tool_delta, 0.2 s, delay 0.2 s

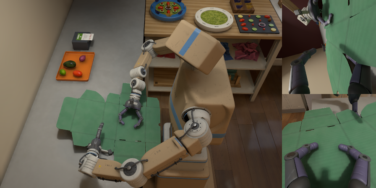R -70 1203 811, -21 49 -84, -97 2 25, 53, tips 0 -37 138, 0 32 135. L -207 1151 741, 13 24 96, -17 96 -22, 74, tips 0 47 146, 0 -44 147. Base. Camera 1219, 0 76 65, 100 0 0

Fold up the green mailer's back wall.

R482500509500499500507t500500497i500507500 L500499500500500500487t500496500i500499500 B500500500
